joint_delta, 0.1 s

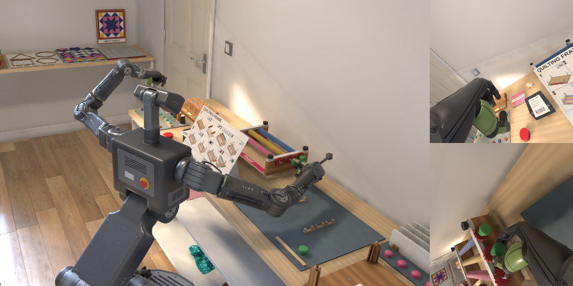R joints 58 55 -46 63 113 -57 85, 645 -339 890, 40 92 1, 49 -21 -85, 26, tips 15 26 124, 24 67 126, 7 67 125, -10 43 56, -22 41 51. L joints 88 79 -37 109 90 -79 16, 441 359 1136, 40 -12 -91, -88 24 -42, 16, tips 17 -26 107, 17 -69 108, 6 -44 74, -10 -40 66, -22 -39 60. Torso joints 278. Base. Camera -1054 -1065 1857, 73 52 -44, 60 -80 6

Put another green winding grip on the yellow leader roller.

R500496499503496505503486t503523493i498487496m500489496r499500501l501499501 L500500500500500500500501t500500500i500500500m500500500r500501500l501500500 B500500500
